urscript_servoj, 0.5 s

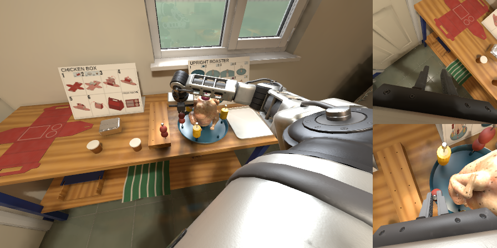R joints 53 55 -58 94 -130 85 71, 515 -362 134, 29 -22 -93, -61 -80 0, 11. L joints 74 79 -66 117 -110 78 46, 466 371 284, 50 7 -86, 14 -99 0, 30. Torso joints 476. Base. Head -40 45. Camera 103 -52 552, 54 -45 -71, -64 -77 0
servoj([0.9271, 0.9639, -1.0162, 1.6443, -2.2678, 1.4767, 1.2376]) # right
rq_move(229) # right
servoj([1.2984, 1.3835, -1.1484, 2.0375, -1.9187, 1.3554, 0.7968]) # left
rq_move(185) # left
set_torso([0.476])
set_base([0.000, 0.000, 0.0000])
set_head([-0.6946, 0.7849])

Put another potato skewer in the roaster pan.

servoj([0.9222, 0.9597, -1.0196, 1.6391, -2.2743, 1.4679, 1.2404]) # right
rq_move(185) # right
set_base([0.000, 0.000, -0.0002])
